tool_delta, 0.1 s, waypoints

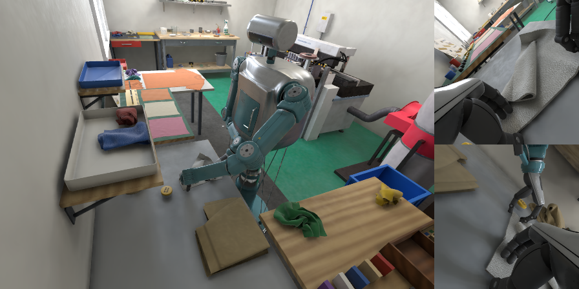R 73 844 845, -6 100 -3, -93 -7 -37, 36, tips 15 21 124, 21 72 125, 4 72 125. L -103 844 753, -2 100 6, 42 6 -90, 36, tips 15 -21 124, 21 -72 125, 4 -72 125. Base. Camera 860, 4 59 80, 100 -7 0

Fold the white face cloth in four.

R500500503500500500499t500500500m500500500 L500500502500500500501t500500500i500500500m500500501 B501501500
